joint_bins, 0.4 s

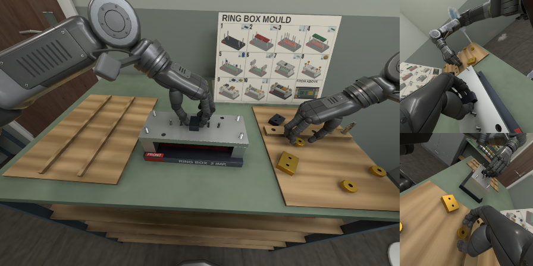R joints 130 74 -101 98 129 -81 -58, 474 -328 33, 0 0 -100, 14 99 0, 40, tips 15 19 124, 24 74 125, 6 75 125, -10 40 66, -22 39 60. L joints 116 27 -75 90 121 -72 -32, 493 -19 98, -1 -10 -99, 13 99 -10, 20, tips 15 -31 124, 22 -65 126, 4 -66 126, -12 -59 122, -27 -61 109. Torso joints 112. Base. Head -4 30. Camera 228 -9 336, 68 -7 -73, -7 -100 2

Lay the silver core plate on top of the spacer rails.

125 128 128 129 127 130 127 108 128 128 128 128 128 128 128 128 128 128 128 128 128 128 128 128 128 128 127 128 128 128 70 127 136 129 128 122 129 128 123 129 128 123 128 128 124 128 128 128 128 128 128 128
